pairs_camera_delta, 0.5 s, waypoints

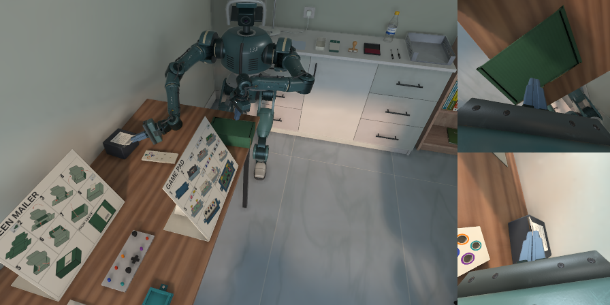R -444 -62 1483, -93 38 3, -33 -77 -54, 0. L 40 -173 1548, -13 65 75, -51 -69 51, 0. Base. Camera 1048, -1 -73 -68

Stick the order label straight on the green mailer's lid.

R: position x=+63 y=-29 z=-45 rotation rx=+0.0 ry=-1.7 rz=-3.5 grip=-1 | L: position x=+13 y=+14 z=-28 rotation rx=+3.7 ry=-17.3 rz=-11.9 grip=+1 | base forward=+0 left=+0 turn_left=+0.0
